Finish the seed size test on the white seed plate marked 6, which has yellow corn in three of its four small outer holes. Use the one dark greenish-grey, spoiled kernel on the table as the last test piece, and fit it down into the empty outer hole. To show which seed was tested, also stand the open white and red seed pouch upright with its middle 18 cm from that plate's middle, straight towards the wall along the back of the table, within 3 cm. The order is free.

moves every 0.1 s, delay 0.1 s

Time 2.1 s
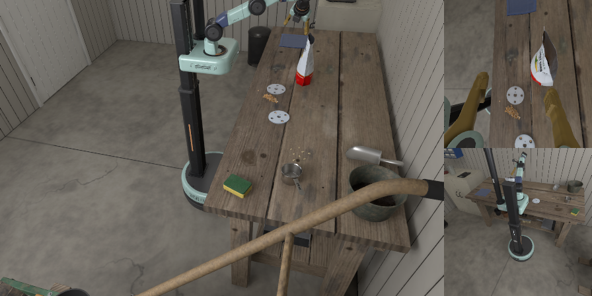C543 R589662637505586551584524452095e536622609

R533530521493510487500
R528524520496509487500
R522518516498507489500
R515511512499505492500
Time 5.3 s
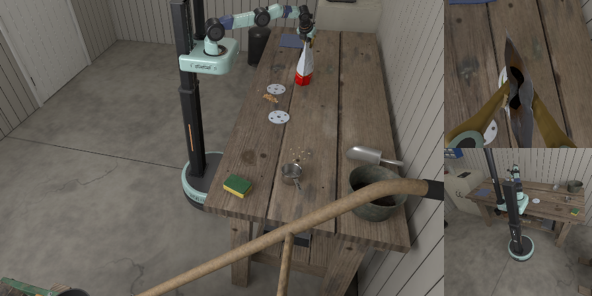C543 R611692654532587538577500436010e542641623

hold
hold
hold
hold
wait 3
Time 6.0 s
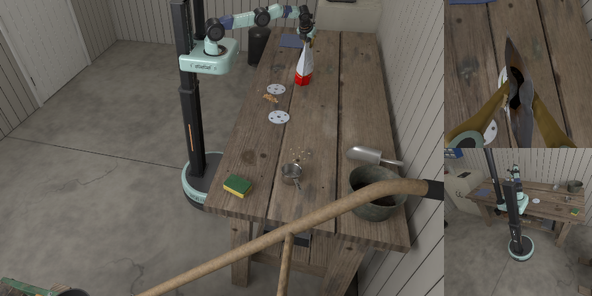C543 R611692654532587538577500436010e542640623

hold
hold
hold
hold
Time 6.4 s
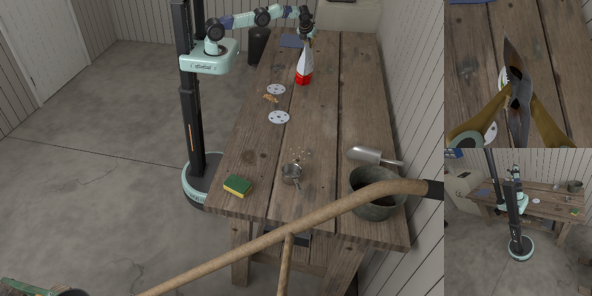C543 R611692654532587538577500436001e542641623

hold
R500497499
hold
hold
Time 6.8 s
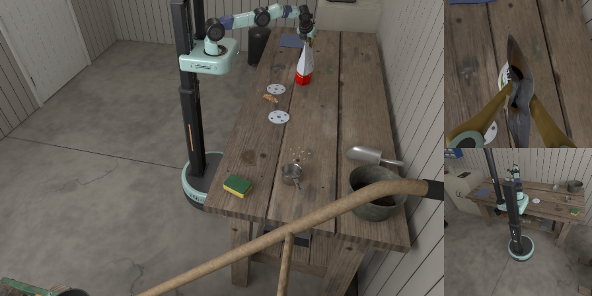C543 R611691654532587538577500436001e542641623

hold
hold
hold
hold
